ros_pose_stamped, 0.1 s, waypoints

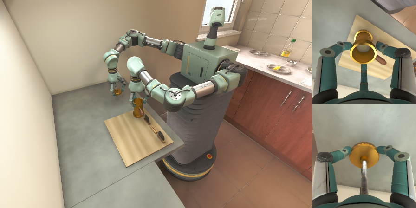R 525 -332 80, -1 1 -100, 98 -22 -1, 68, tips 0 -41 146, 37 22 146, -36 21 146. L 469 -91 118, 0 0 -100, -85 53 0, 66, tips 0 40 147, 36 -20 147, -35 -20 147. Base. Camera 770 580 668, -43 -66 -61, -85 53 2
right_pose: {position: {x: 0.5246, y: -0.3315, z: 0.0801}, orientation: {x: -0.780, y: -0.626, z: 0.000, w: 0.004}}
right_gripper: {position: 0.0679}
right_thumb: {thumb_x: 0.0000, thumb_y: -0.0412, thumb_z: 0.1463}
right_index: {index_x: 0.0370, index_y: 0.0216, index_z: 0.1459}
right_middle: {middle_x: -0.0361, middle_y: 0.0212, middle_z: 0.1459}
left_pose: {position: {x: 0.4690, y: -0.0915, z: 0.1181}, orientation: {x: 0.484, y: -0.875, z: -0.002, w: 0.000}}
left_gripper: {position: 0.0657}
left_thumb: {thumb_x: 0.0000, thumb_y: 0.0405, thumb_z: 0.1466}
left_index: {index_x: 0.0360, index_y: -0.0204, index_z: 0.1470}
left_middle: {middle_x: -0.0354, middle_y: -0.0202, middle_z: 0.1465}
base: {forward: 0.0000, left: 0.0000, turn_left: 0.000}

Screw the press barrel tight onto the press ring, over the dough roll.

right_pose: {position: {x: 0.5242, y: -0.3311, z: 0.0807}, orientation: {x: -0.780, y: -0.626, z: 0.000, w: 0.004}}
right_gripper: {position: 0.0539}
right_thumb: {thumb_x: 0.0000, thumb_y: -0.0094, thumb_z: 0.1359}
right_index: {index_x: -0.0068, index_y: -0.0017, index_z: 0.1209}
right_middle: {middle_x: 0.0076, middle_y: 0.0001, middle_z: 0.1220}
left_pose: {position: {x: 0.4691, y: -0.0917, z: 0.1155}, orientation: {x: 0.484, y: -0.875, z: -0.002, w: 0.000}}
left_gripper: {position: 0.0474}
left_thumb: {thumb_x: 0.0000, thumb_y: 0.0330, thumb_z: 0.1441}
left_index: {index_x: 0.0246, index_y: -0.0138, index_z: 0.1430}
left_middle: {middle_x: -0.0247, middle_y: -0.0149, middle_z: 0.1430}
base: {forward: 0.0001, left: -0.0005, turn_left: 0.000}
